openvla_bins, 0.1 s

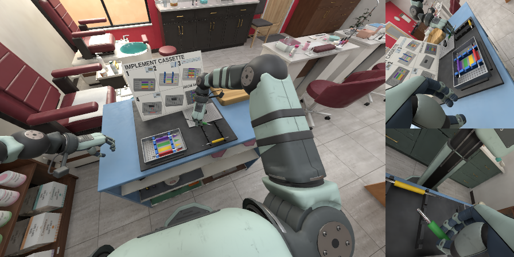R 39 -33 659, 4 47 88, -32 84 -43, 8, tips 12 29 105, 21 48 106, 5 50 105, -8 34 50. L -329 89 495, 0 59 81, -64 62 -46, 22, tips 12 -22 105, 20 -57 105, 6 -57 106, -8 -34 55. Base. Camera 595, 0 -59 -81

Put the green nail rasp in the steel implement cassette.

119 132 125 123 143 154 0 128 128 128 128 128 128 128 128 128 128 128 128 128 128 128 128 128 128 71 128 128 128 128 128 128 128 128 128 128 128 128 128 128 128
